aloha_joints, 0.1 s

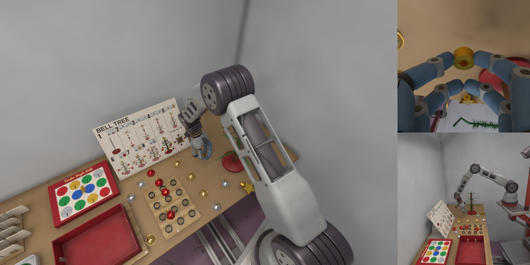R joints 18 56 94 -12 50 75, 699 -195 87, -35 -6 -93, 13 -99 1, 20, tips 18 -17 146, 18 18 147, -18 7 143, -18 -8 143. Torso joints 521. Base. Camera 360 223 939, 43 -46 -78, -73 -68 0
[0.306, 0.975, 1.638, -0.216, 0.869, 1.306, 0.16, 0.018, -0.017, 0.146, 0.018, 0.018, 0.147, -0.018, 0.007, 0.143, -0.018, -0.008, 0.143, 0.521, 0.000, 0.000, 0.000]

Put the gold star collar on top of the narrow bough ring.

[0.320, 0.848, 1.694, -0.163, 0.913, 1.407, 0.04, 0.018, -0.009, 0.143, 0.018, 0.005, 0.142, -0.018, 0.007, 0.143, -0.018, -0.008, 0.143, 0.521, 0.000, 0.000, 0.000]
